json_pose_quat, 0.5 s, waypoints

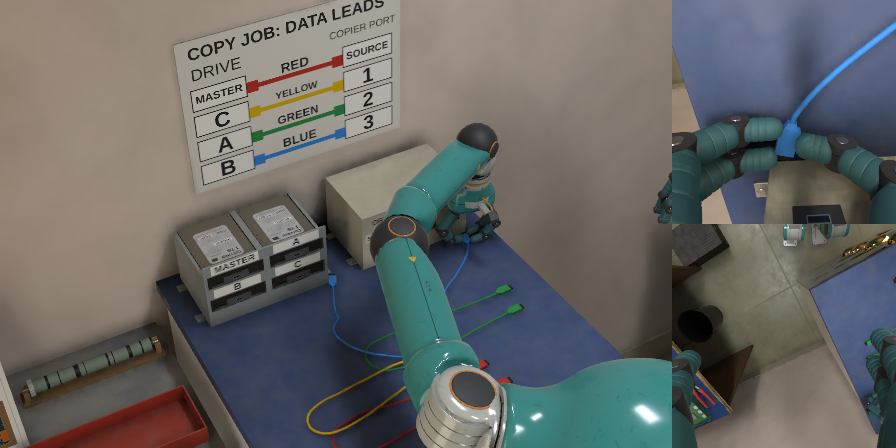R 334 -163 324, 0 0 -100, 0 100 0, 126, tips 0 -75 146, 12 74 147, -12 74 147. L 674 137 1, 7 3 -100, -32 95 0, 9, tips 0 16 129, 12 -9 131, -12 -12 129. Base. Camera -852 406 1290, 78 -1 -63, -4 -100 -4
{"right": {"position": [0.334, -0.163, 0.324], "rotation": [0.000, 0.001, 1.000, 0.001], "gripper": 0.126, "thumb": [0.000, -0.075, 0.146], "index": [0.012, 0.074, 0.147], "middle": [-0.012, 0.074, 0.147]}, "left": {"position": [0.674, 0.137, 0.001], "rotation": [0.036, -0.163, 0.986, 0.008], "gripper": 0.009, "thumb": [0.000, 0.016, 0.129], "index": [0.012, -0.009, 0.131], "middle": [-0.012, -0.012, 0.129]}, "base": [0.000, 0.000, 0.000]}

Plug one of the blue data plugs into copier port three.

{"left": {"position": [0.669, 0.135, 0.012], "rotation": [0.036, -0.165, 0.986, 0.009], "gripper": 0.000, "thumb": [0.000, 0.002, 0.121], "index": [0.012, 0.005, 0.123], "middle": [-0.012, -0.004, 0.126]}}
